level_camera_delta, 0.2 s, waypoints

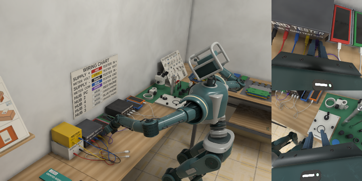R 491 828 2045, -67 74 -5, -7 0 100, 26. L -174 1045 1518, -55 76 35, 54 0 84, 12. Base. Camera 1087, 2 43 90, 100 -4 0

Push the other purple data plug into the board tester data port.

R499500500 L492502506502500503488 B500500500
